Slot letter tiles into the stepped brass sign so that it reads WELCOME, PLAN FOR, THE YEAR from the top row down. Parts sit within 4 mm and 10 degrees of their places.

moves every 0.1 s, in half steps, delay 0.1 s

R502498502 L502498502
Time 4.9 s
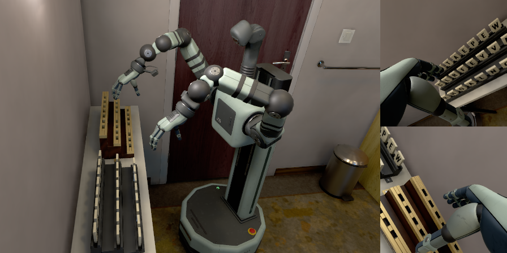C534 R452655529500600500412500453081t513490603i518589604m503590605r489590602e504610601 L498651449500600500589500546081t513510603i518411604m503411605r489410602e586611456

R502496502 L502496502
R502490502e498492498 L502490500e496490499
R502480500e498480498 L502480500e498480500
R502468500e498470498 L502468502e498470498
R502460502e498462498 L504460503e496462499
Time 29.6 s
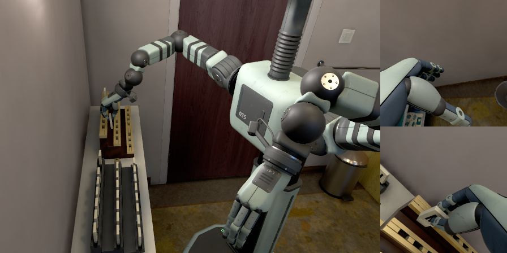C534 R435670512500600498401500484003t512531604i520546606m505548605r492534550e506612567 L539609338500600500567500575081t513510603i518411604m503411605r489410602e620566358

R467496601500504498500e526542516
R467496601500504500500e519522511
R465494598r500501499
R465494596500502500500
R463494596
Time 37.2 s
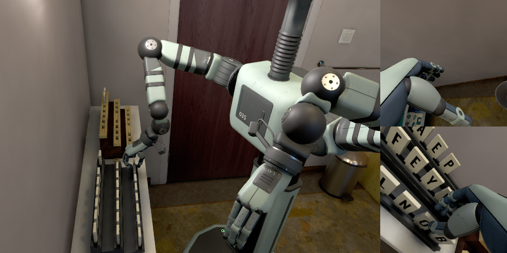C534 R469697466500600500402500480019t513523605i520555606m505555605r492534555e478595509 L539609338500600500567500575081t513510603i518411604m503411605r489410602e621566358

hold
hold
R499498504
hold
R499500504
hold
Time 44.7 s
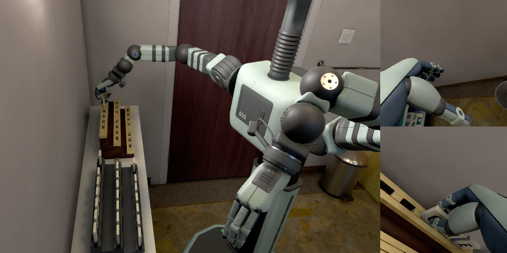C534 R419677554498600500400498491010t512527605i521548606m506550605r491536547e510618569 L539609338500600500567500575081t513510603i518411604m503411605r489410602e620566358

Rt500499500m500502500r500499504
R504494501t500501500r500499505
R504480501r500499504
R502468498r500500503
R506464487r500500502
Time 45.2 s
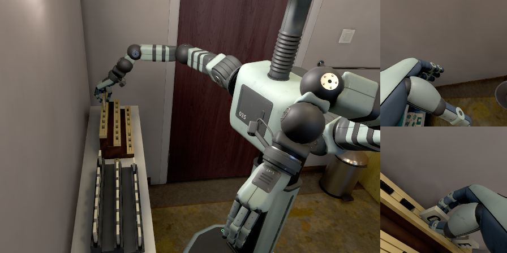C534 R419675555498600500400498491016t512525604i520554605m506554605r492534554e511618569 L539609338500600500567500575081t513510603i518411604m503411605r489410602e620566358

R512468469t500498500i500502500m500502500
R522480440
R529494415502500500500
R534502397
R534506394
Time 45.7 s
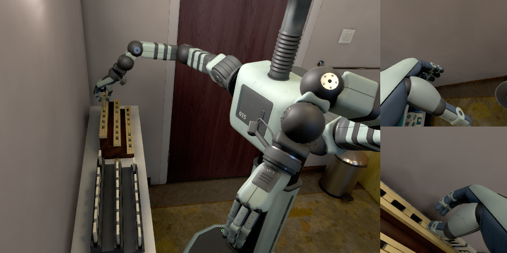C534 R423670540497600501400498491019t512523604i520555605m506555605r492534555e510617569 L539609338500600500567500575081t513510603i518411604m503411605r489410602e620566358

R534508392500498500500
R534510394
R536512396498498500500
R536512396498498500500e447422445
R536510394498496500500
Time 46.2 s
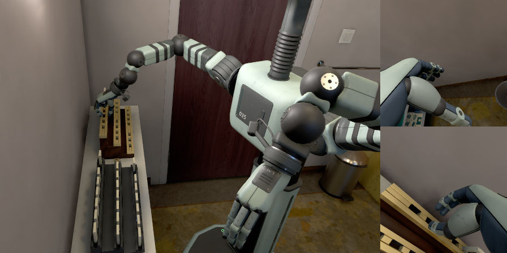C534 R431674512498600501401498490020t512523604i520556605m506555605r492534555e500601561 L539610338500600500567500575081t513510603i518411604m503411605r489410602e620566358

R534510394
R534510394500496498500
R532510393
R534510394498496500500
R534510394498496500500
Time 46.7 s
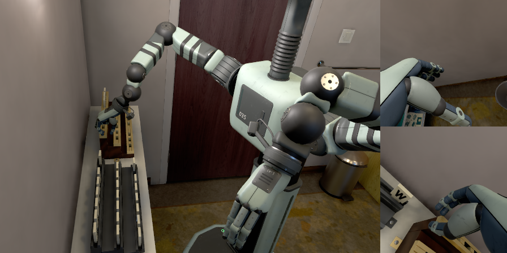C534 R439677483499600501401499486020t512523604i520556605m506555605r492534555e486588536 L539610338500600500567500575081t513510603i518411604m503411605r489410602e620566358

R534510394
R534510394500496500500e475502386
R534510394
R532512395498496500500
R532512395
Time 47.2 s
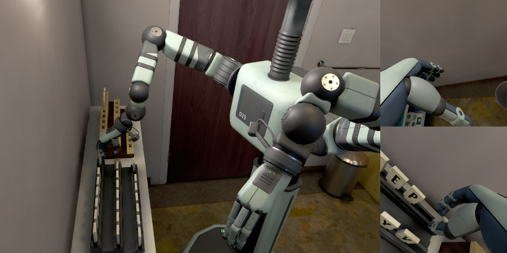C534 R448681455499600500401499483020t512523604i520556605m506555605r492534555e480587506 L539610338500600500567500575081t513510603i518411604m503411605r489410602e621566358

R534512396500498500500
R534510396500498500500
R534510396500498500500
R532510393
R532512395e534536408
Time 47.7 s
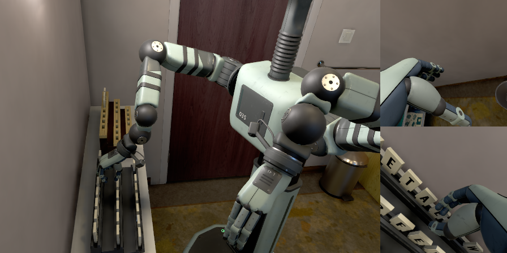C534 R457684426500600500402500481020t512523604i520556605m506555605r492534555e485592478 L539610338500600500567500575081t513510603i518411604m503411605r489410602e621566358

R532512395
R532512397
R531514401
R530516411
R521516434498498502500
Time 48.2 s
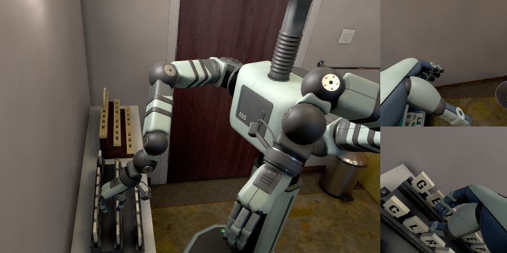C534 R465688398500600500402500481020t512523604i520556605m506555605r492534555e498602455 L539610338500600500567500575081t513510603i518411604m503411605r489410602e621566359

R513516459
R504510484
hold
hold
R501498504
